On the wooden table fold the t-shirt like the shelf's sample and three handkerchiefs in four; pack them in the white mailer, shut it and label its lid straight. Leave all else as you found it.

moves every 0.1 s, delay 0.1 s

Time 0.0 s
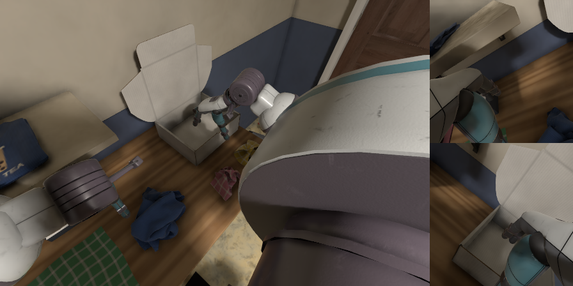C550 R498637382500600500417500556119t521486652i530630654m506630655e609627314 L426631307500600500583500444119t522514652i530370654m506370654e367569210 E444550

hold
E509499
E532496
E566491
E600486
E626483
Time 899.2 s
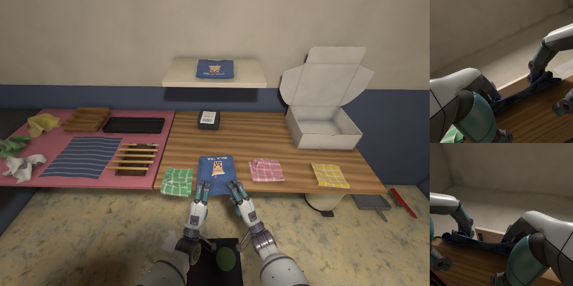C543 R519684371451505587498400505045t521525653i530591655m506591655e571662226 L493685371521505598499600495045t521475653i529409655m505410654e430661228 E500543

R500500492 L500500492
R500500492 L500501492i501501500
R500500492m500499499 L500501492
R500501492 L500500492
R500501492 L500500492
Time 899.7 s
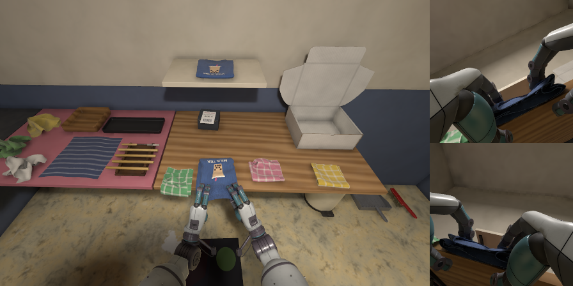C543 R519684367451505587498400505045t521525653i530591655m506591654e572662222 L493685367521505598499600495045t521475653i530410655m506410655e429662224 E500543

R500500492 L500500492
R500500493 L500500494i500499500
R500500495 L500500496m500499500
Rm500500501 L500500498
hold
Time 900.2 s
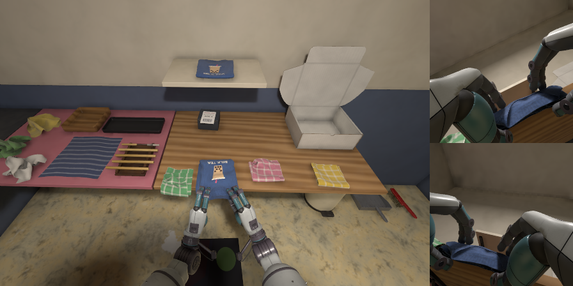C543 R519684364451505587498400505045t521525653i530591655m506590654e572662219 L493685364521505598499600495045t521475653i530409655m506409655e429662222 E500543

hold
hold
hold
L500500499
hold
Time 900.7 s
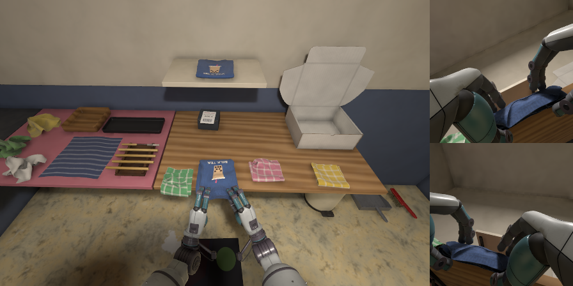C543 R519684364451505587498400504045t521525653i530591655m506591655e572662219 L493685364521505598499600495045t521475653i530409655m506409655e429661222 E500543

hold
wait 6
R500500501t500499500m500501500 L500499502t500501500i500499500m500499500
R501499503t500495500i500504500m500505500 L500498504500499500500t500504500i500496500m500496500
R501498506t500492500i500508500m500508500 L500498506t500508500i500492500m500493500
R501498507t500491500i500509500m500508500 L500498507t500509500i500492500m500492500
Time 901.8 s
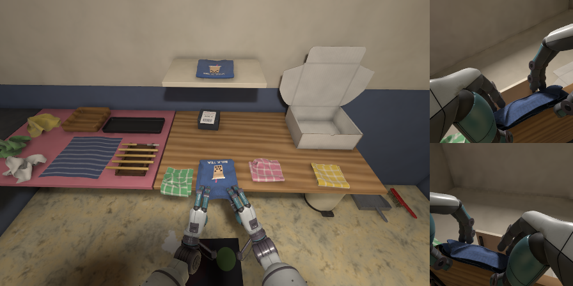C543 R520684365451505587498400504049t521523653i530593655m506593655e572662220 L493684365521505598499600495049t521477653i530407655m506407655e429662222 E500543

R500497507 L500497507
R500496506 L500496505t500503500
R500495502 L500496501
R500494498 L500495498
R500494495 L500495495e494500496
